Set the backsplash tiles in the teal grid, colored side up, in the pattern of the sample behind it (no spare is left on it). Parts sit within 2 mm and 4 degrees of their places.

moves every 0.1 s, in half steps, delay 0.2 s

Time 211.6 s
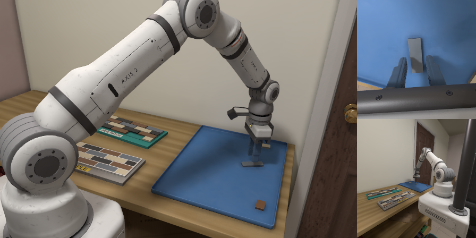C525 R566627459499600500491500600031e507513414

hold
R498506501
R498512501
R500520500
R499520498
R499518498
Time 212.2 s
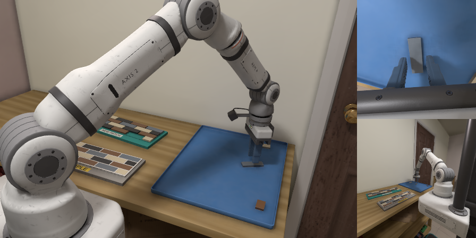C525 R566629459500600500491500600031e507514414

R500514500
hold
R500504500
hold
R500500500500500500469
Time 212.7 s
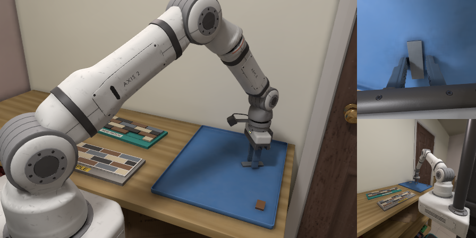C525 R566633459500600500491500600031e508516415

R500500500
hold
hold
hold
hold
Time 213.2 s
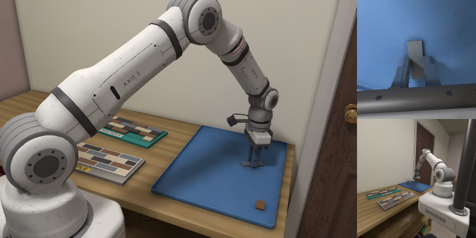C525 R566633459500600500491500600021e508516415

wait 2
R500490500
R498478501
R491470504500504500500
R477468509500508500500
R458470517500512500500
R439474525500514500500
R421482533500514500500
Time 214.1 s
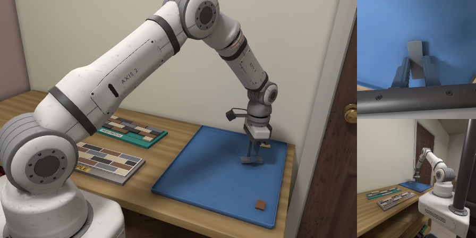C525 R564628460500600500494500600021e506513415

R407488538500514500500
R399492541500514500500
R398494542500516500500
R398496542500516500500
R398500542501514502500
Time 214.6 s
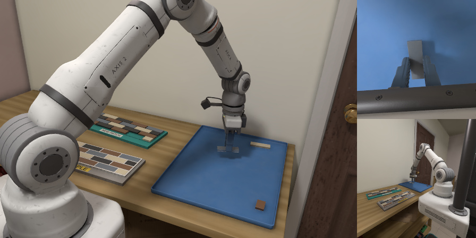C525 R543624468500600500507500600021e494504418

R398500542501514502500
R398500542501516502500
R396498543500516500500
R396500543500514500500
R395500542500514503500
